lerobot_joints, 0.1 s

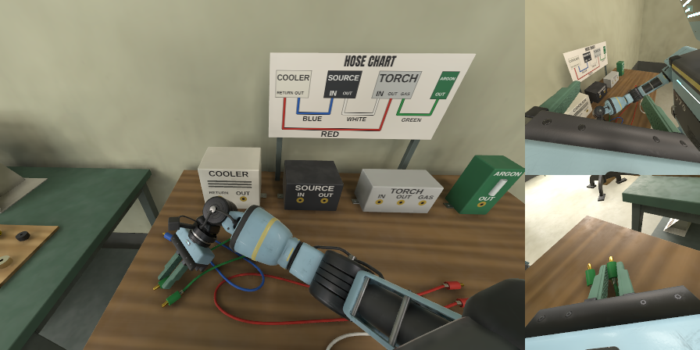R joints 66 0 -47 61 -95 79 -76, 484 111 878, -31 76 -57, 92 38 1, 16. L joints 79 50 -11 111 -54 72 -37, 411 200 1340, 12 -98 -16, -96 -7 -28, 110. Torso joints 464. Base. Head -19 37. Camera 160 -28 1396, 76 -25 -60, -32 -95 0
{"right_j1.pos": 66.2, "right_j2.pos": 0.2, "right_j3.pos": -46.8, "right_j4.pos": 60.9, "right_j5.pos": -94.6, "right_j6.pos": 79.3, "right_j7.pos": -75.8, "right_grip.pos": 15, "left_j1.pos": 78.5, "left_j2.pos": 50.3, "left_j3.pos": -11.1, "left_j4.pos": 111.3, "left_j5.pos": -53.6, "left_j6.pos": 72.4, "left_j7.pos": -37.2, "left_grip.pos": 100, "t1.pos": 463.6, "forward.pos": 0.0, "left.pos": 0.0, "turn_left.pos": 0.0, "pan.pos": -18.5, "tilt.pos": 37.0}

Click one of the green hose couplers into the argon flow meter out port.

{"right_j1.pos": 67.5, "right_j2.pos": 2.2, "right_j3.pos": -46.2, "right_j4.pos": 67.3, "right_j5.pos": -93.8, "right_j6.pos": 80.8, "right_j7.pos": -69.2, "right_grip.pos": 0, "left_j1.pos": 78.5, "left_j2.pos": 50.3, "left_j3.pos": -11.1, "left_j4.pos": 111.4, "left_j5.pos": -53.6, "left_j6.pos": 72.3, "left_j7.pos": -37.2, "left_grip.pos": 100, "t1.pos": 463.7, "forward.pos": -0.1, "left.pos": 0.2, "turn_left.pos": 0.0, "pan.pos": -18.5, "tilt.pos": 37.0}
